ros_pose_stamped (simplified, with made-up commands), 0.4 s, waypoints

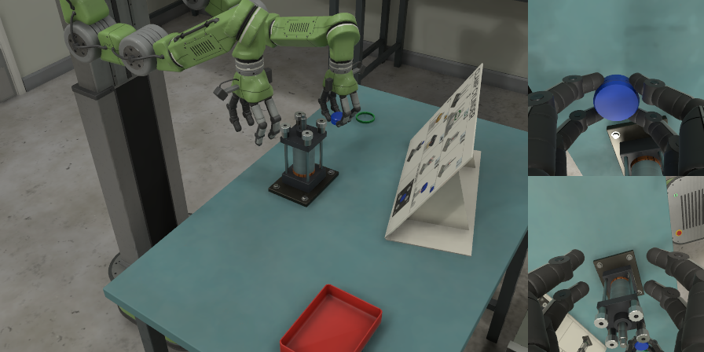R 537 -157 241, 0 0 -100, -96 26 0, 59, tips 18 -37 146, 18 37 146, -18 37 146, -18 -37 146. L 558 189 98, -1 0 -100, 96 -27 -1, 22, tips 19 19 145, 18 -19 145, -18 -18 145, -18 19 145. Base. Camera 1219 -993 935, -49 62 -61, 81 59 -5
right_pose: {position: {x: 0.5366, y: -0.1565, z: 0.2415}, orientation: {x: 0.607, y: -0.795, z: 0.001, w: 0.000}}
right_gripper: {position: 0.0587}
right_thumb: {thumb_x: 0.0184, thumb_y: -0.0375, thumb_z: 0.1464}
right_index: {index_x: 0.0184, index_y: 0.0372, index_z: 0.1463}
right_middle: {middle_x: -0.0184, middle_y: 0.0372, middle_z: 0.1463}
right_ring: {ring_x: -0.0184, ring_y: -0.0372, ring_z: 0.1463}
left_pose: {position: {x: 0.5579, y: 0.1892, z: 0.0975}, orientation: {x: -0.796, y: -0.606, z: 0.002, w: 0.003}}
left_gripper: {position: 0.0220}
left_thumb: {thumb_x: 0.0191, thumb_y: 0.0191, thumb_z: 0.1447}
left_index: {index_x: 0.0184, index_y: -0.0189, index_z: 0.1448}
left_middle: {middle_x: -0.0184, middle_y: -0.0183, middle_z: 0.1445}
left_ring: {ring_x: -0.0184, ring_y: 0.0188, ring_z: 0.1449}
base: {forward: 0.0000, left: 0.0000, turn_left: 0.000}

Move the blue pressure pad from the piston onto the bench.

right_pose: {position: {x: 0.5367, y: -0.1566, z: 0.2415}, orientation: {x: 0.607, y: -0.795, z: 0.000, w: 0.001}}
right_gripper: {position: 0.0591}
right_thumb: {thumb_x: 0.0184, thumb_y: -0.0379, thumb_z: 0.1461}
right_index: {index_x: 0.0184, index_y: 0.0375, index_z: 0.1463}
right_middle: {middle_x: -0.0184, middle_y: 0.0375, middle_z: 0.1463}
right_ring: {ring_x: -0.0184, ring_y: -0.0375, ring_z: 0.1463}
left_pose: {position: {x: 0.5573, y: 0.2097, z: 0.0327}, orientation: {x: -0.796, y: -0.606, z: -0.002, w: 0.001}}
left_gripper: {position: 0.0072}
left_thumb: {thumb_x: 0.0180, thumb_y: 0.0022, thumb_z: 0.1372}
left_index: {index_x: 0.0184, index_y: 0.0064, index_z: 0.1326}
left_middle: {middle_x: -0.0184, middle_y: 0.0060, middle_z: 0.1332}
left_ring: {ring_x: -0.0184, ring_y: -0.0067, ring_z: 0.1327}
base: {forward: 0.0000, left: -0.0001, turn_left: 0.000}
